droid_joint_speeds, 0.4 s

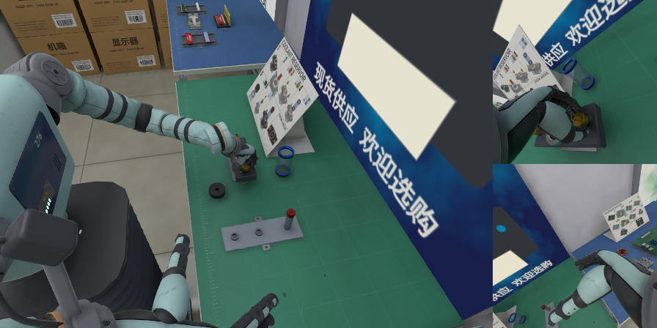R joints -4 93 54 129 -109 90 -89, 363 -304 528, 44 75 -48, 70 -63 -33, 81, tips 13 -10 103, 18 89 104, 3 90 105. L joints 33 31 -35 100 45 -114 109, 509 207 87, 0 0 -100, -86 -51 0, 29, tips 13 -19 104, 20 -61 105, 5 -60 105. Torso joints 314. Base. Camera 352 -412 801, 17 65 -74, 98 -22 3

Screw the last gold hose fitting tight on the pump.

[0.00, 0.00, 0.00, 0.00, 0.00, 0.00, 0.01, 0.00, 0.000, 0.000, 0.000, 0.000, 0.000, 0.000, 0.000, 0.000, 0.000, 0.00, -0.27, 0.16, -0.15, -0.05, -0.44, 0.44, 0.73, -0.001, 0.011, 0.000, 0.000, 0.013, 0.000, 0.000, 0.009, 0.000, 0.000, 0.000, 0.000, 0.000]
